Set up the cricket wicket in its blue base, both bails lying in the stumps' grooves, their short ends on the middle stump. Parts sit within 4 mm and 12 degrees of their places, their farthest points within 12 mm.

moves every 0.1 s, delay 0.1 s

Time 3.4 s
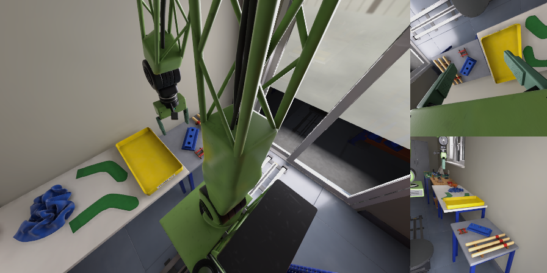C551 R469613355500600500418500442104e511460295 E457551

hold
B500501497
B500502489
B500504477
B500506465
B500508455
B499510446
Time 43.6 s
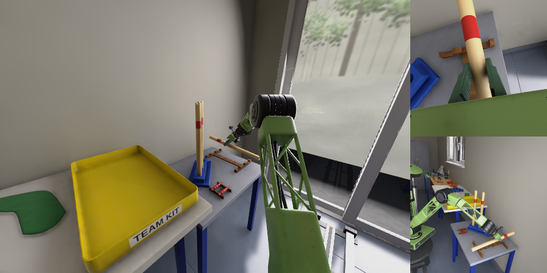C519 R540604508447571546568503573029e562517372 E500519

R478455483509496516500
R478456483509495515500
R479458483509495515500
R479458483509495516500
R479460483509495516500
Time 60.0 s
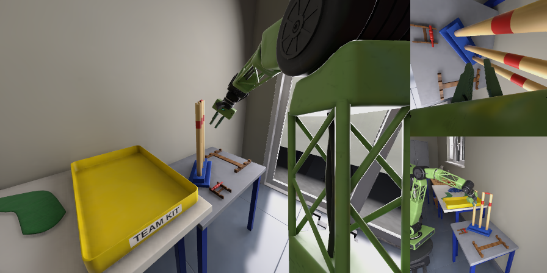C519 R511552430451585518421448533022e547479306 E500519

R507547481499510498500
R507548482499510498500
R507548482500510498500
R507548481500510498500
R507548481500509498500
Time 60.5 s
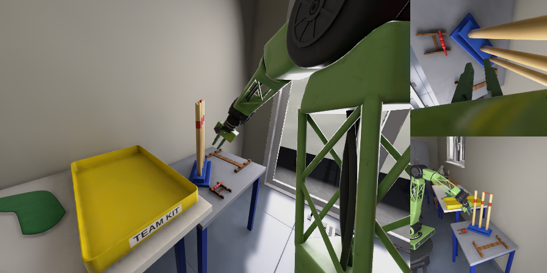C519 R515579420458587526428450548022e547477299 E500519

R506548481500509499500
R506548481500510499500
R507548481500509499500
R507547481500508499500
R506543483500505500500
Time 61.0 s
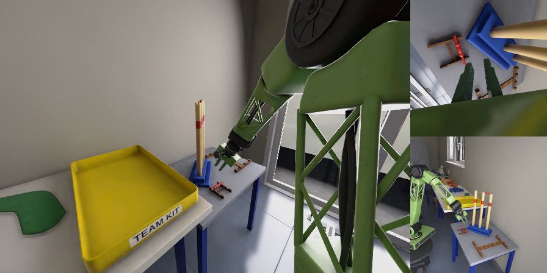C519 R518605410464587533436451560022e547477299 E500519

R504537485500503500500
R503527489
R502517493
R501508497
hold
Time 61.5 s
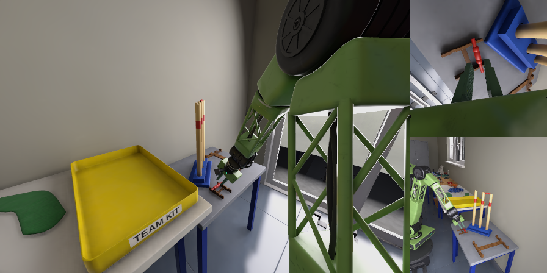C519 R520620404466587535439451562022e547479305 E500519

R500500499
hold
R500501500
R498505502
R496510504
R494516506
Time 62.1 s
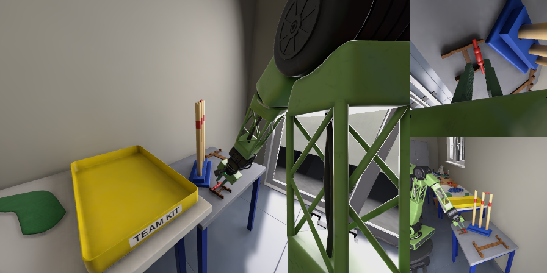C519 R520622404466587535439451562022e547479306 E500519

R493520508
R493519508
R494514506
R496510504
R497508503
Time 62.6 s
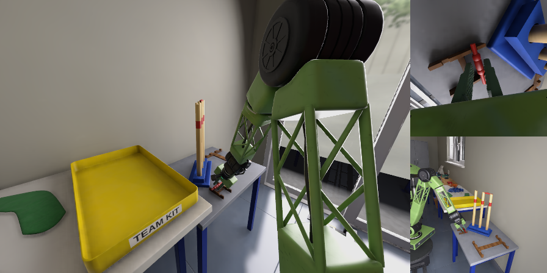C519 R516631408466587535439451562022e544483318 E500519

hold
hold
hold
R500500500500500500478
hold
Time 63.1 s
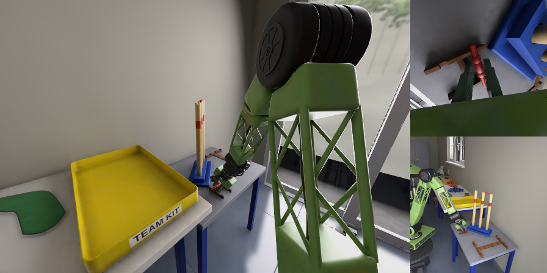C519 R516632408466587535439451562022e544484319 E500519

hold
hold
hold
hold
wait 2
R500493500
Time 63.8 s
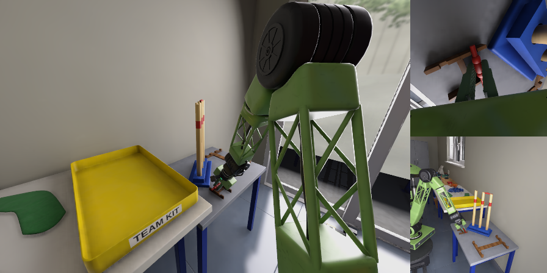C519 R516632408466587535439451562014e544484319 E500519

R499484500500499500500
R499471500500497499500
R499462501502493497500
R499453501506483495500
R498452502508473492500
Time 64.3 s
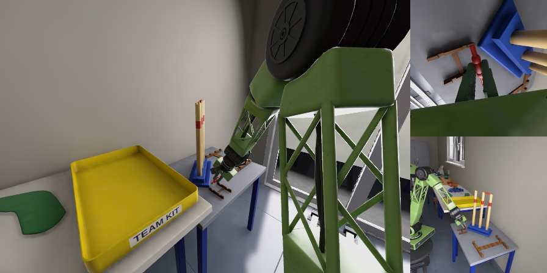C519 R515616409465587534429452551014e545479306 E500519

R497455502510468491500
R497459502511466491500
R497460502512465491500
R497459502512465491500
R497460502513466492500
